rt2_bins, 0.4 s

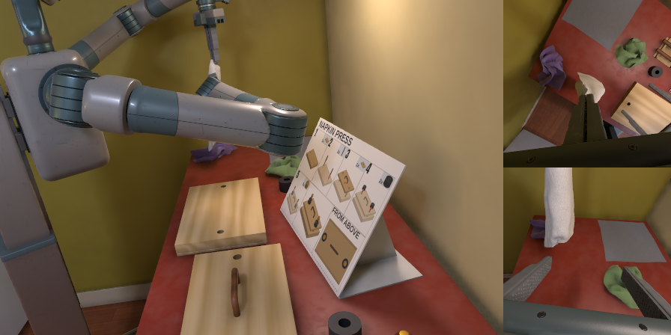R 562 13 216, 51 60 -61, 76 -65 0, 127. L 637 202 430, 0 0 -100, 16 -99 0, 2. Base. Camera -57 -1135 565, 47 80 -36, 83 -54 -14

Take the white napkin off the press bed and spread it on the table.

0 127 128 128 128 128 128 2 127 127 129 128 128 128 255 128 128 128
